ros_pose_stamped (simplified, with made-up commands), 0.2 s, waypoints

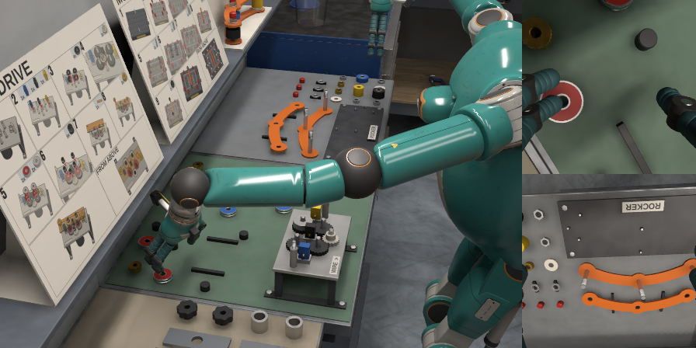R 321 -295 253, 0 0 -100, -1 100 0, 126, tips 0 -75 146, 12 74 147, -12 74 147. L 649 446 45, 30 -33 -90, -52 -84 13, 75, tips 0 47 145, 12 -46 147, -12 -46 147. Base. Camera 216 1522 919, 20 -83 -52, -97 -23 0
right_pose: {position: {x: 0.3208, y: -0.2953, z: 0.2534}, orientation: {x: -0.004, y: 1.000, z: 0.000, w: 0.002}}
right_gripper: {position: 0.1261}
right_thumb: {thumb_x: 0.0000, thumb_y: -0.0749, thumb_z: 0.1456}
right_index: {index_x: 0.0115, index_y: 0.0736, index_z: 0.1467}
right_middle: {middle_x: -0.0115, middle_y: 0.0736, middle_z: 0.1467}
left_pose: {position: {x: 0.6492, y: 0.4457, z: 0.0454}, orientation: {x: 0.940, y: -0.253, z: 0.193, w: 0.123}}
left_gripper: {position: 0.0755}
left_thumb: {thumb_x: 0.0000, thumb_y: 0.0468, thumb_z: 0.1453}
left_index: {index_x: 0.0115, index_y: -0.0458, index_z: 0.1468}
left_middle: {middle_x: -0.0115, middle_y: -0.0456, middle_z: 0.1467}
base: {forward: 0.0000, left: 0.0000, turn_left: 0.000}

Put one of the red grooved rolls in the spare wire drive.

right_pose: {position: {x: 0.3218, y: -0.2947, z: 0.2540}, orientation: {x: -0.004, y: 1.000, z: 0.001, w: 0.009}}
left_pose: {position: {x: 0.6482, y: 0.4414, z: 0.0354}, orientation: {x: 0.940, y: -0.253, z: 0.194, w: 0.125}}
left_gripper: {position: 0.0760}
left_thumb: {thumb_x: 0.0000, thumb_y: 0.0471, thumb_z: 0.1453}
left_index: {index_x: 0.0115, index_y: -0.0456, index_z: 0.1466}
left_middle: {middle_x: -0.0115, middle_y: -0.0460, middle_z: 0.1467}
base: {forward: 0.0001, left: -0.0007, turn_left: 0.000}
